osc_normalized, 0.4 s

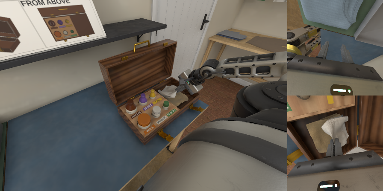R 330 -495 83, 50 -1 -87, 87 -1 50, 3. L 288 366 191, -1 -34 -94, 100 0 -1, 39. Base. Head -40 45. Camera 102 -52 497, 54 -45 -71, -64 -77 0

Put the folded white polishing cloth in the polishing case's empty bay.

[-0.046, 0.003, -0.041, 0.000, 0.000, 0.000, 0.90, 0.000, 0.000, 0.000, 0.000, 0.000, 0.000, 0.29, 0.000, 0.000, 0.000, 0.000, 0.000]
